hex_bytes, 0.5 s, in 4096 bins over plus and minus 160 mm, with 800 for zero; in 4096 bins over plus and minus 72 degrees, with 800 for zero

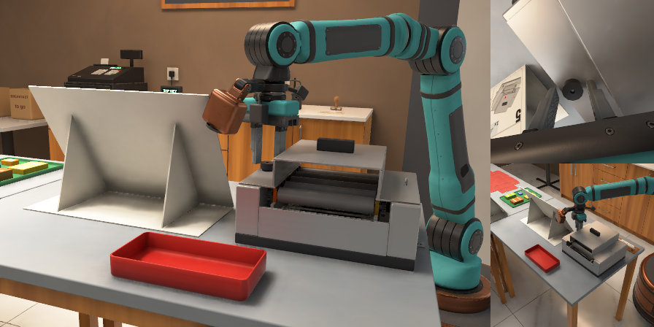R 50 180 873, 0 100 0, 78 0 -63, 42. Camera 296, 1 21 98, 100 -3 0

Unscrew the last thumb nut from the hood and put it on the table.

8057FB820800800800FB0
